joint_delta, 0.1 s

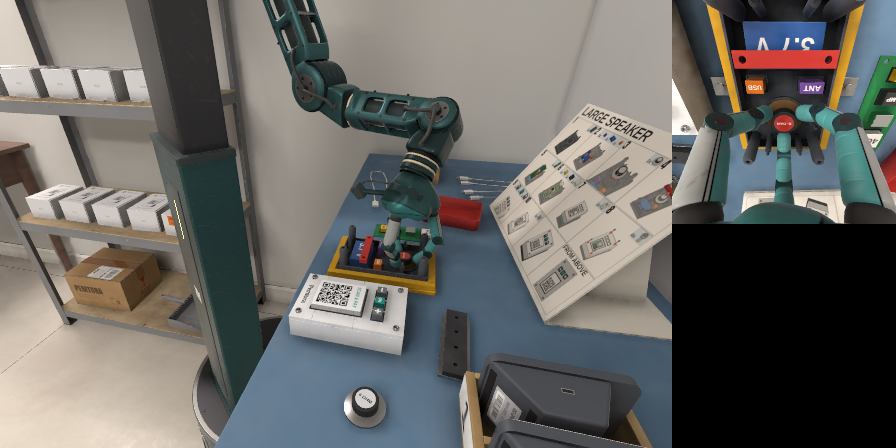R joints 73 18 71 -40 -94 -84, 127 -393 884, 0 0 -100, 98 18 0, 33, tips 0 -24 152, 22 13 152, -22 13 153. Torso joints 834. Base. Camera -290 -746 1239, 52 71 -48, 81 -59 0

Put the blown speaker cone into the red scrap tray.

R500500500500500500481t500506500i495497500m506496500 B500500500
